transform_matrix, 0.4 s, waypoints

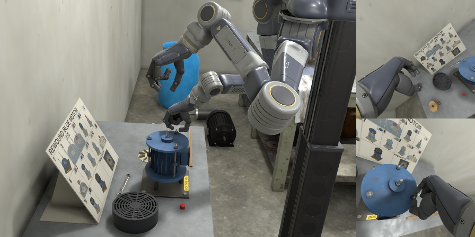R 395 -62 197, 0 0 -100, 91 -42 0, 9, tips 17 30 107, 18 64 108, 6 44 74, -10 40 66, -21 39 60. L 435 219 481, 3 1 -100, -99 11 -2, 26, tips 15 -27 124, 24 -67 125, 7 -67 125, -10 -40 66, -21 -39 59. Base. Camera 406 1308 898, -1 -90 -43, -100 -2 5
right matrix: 0.416 0.909 0.001 0.395 0.909 -0.416 -0.004 -0.062 -0.004 0.003 -1.000 0.197; gripper: 0.009; thumb: 0.017 0.030 0.107; index: 0.018 0.064 0.108; middle: 0.006 0.044 0.074; ring: -0.010 0.040 0.066; little: -0.021 0.039 0.060
left matrix: -0.109 -0.994 0.026 0.435 -0.994 0.109 0.008 0.219 -0.010 -0.025 -1.000 0.481; gripper: 0.026; thumb: 0.015 -0.027 0.124; index: 0.024 -0.067 0.125; middle: 0.007 -0.067 0.125; ring: -0.010 -0.040 0.066; little: -0.021 -0.039 0.059
base: 0.000 0.000 0.000

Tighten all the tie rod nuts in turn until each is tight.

right matrix: 0.150 0.989 -0.005 0.395 0.989 -0.150 0.001 -0.048 0.000 -0.005 -1.000 0.238; gripper: 0.011; thumb: 0.017 0.029 0.107; index: 0.018 0.065 0.108; ring: -0.010 0.040 0.065
left matrix: -0.109 -0.994 0.026 0.435 -0.994 0.109 0.007 0.219 -0.010 -0.025 -1.000 0.481
